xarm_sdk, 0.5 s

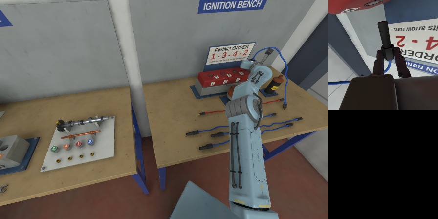R 929 190 213, 96 25 -12, -25 97 0, 22. Base. Camera 4 228 631, 54 36 -76, 56 -83 0
arm.set_servo_cartesian([928.7, 190.1, 212.9, 179.9, 83.4, -165.4])
arm.set_gripper_position(258)
base.move(0.0, 0.0, 0.0)

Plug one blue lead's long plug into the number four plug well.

arm.set_servo_cartesian([957.1, 193.0, 204.3, 176.7, 83.4, -168.8])
arm.set_gripper_position(0)
base.move(0.0, -0.1, 0.0)
